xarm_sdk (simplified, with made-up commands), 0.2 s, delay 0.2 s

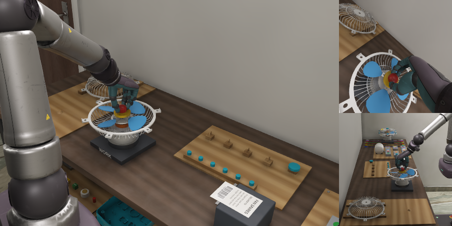R 490 213 156, 0 1 -100, 100 7 0, 21, tips 15 28 124, 24 64 126, 5 64 125, -10 42 56, -22 41 51. Base. Camera -205 -542 751, 67 53 -52, 64 -77 3
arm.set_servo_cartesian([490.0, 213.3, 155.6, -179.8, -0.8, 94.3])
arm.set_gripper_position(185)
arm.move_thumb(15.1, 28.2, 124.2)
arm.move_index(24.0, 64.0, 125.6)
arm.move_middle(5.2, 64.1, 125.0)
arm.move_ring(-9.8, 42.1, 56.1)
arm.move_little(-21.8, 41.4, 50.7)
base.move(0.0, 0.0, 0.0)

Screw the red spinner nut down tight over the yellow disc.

arm.set_servo_cartesian([490.2, 212.8, 156.9, -180.3, 0.1, 47.3])
arm.set_gripper_position(54)
arm.move_thumb(18.0, 50.0, 117.1)
arm.move_index(22.0, 52.7, 122.2)
arm.move_middle(5.3, 54.1, 120.8)
arm.move_ring(-9.9, 42.2, 56.0)
arm.move_little(-21.1, 40.6, 51.4)
base.move(0.0, 0.2, 0.0)
